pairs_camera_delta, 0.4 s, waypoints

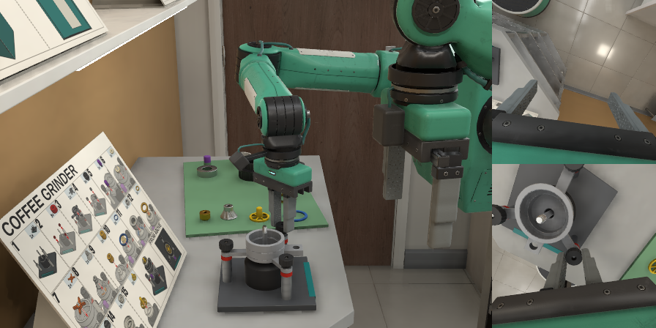R 69 111 1094, 3 94 34, -64 -24 73, 24. L 178 48 608, 2 94 34, 13 33 -93, 110. Camera 1457, -3 -94 -34

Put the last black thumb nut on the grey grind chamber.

R: position x=+0 y=+3 z=+1 rotation rx=+1.5 ry=+52.2 rz=+18.8 grip=-10 | L: position x=+0 y=+1 z=+0 rotation rx=+0.0 ry=-0.3 rz=-0.1
